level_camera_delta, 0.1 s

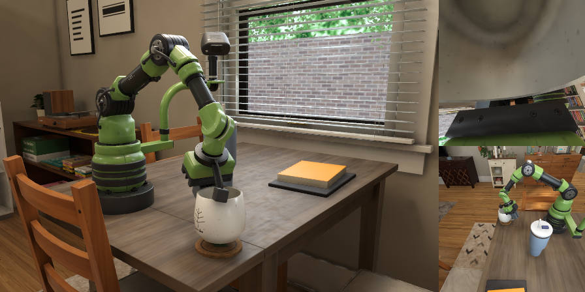R -40 251 759, -20 88 43, -90 0 -43, 10. Camera 340, 0 19 98, 100 1 0

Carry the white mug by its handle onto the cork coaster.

R498515498499500500490
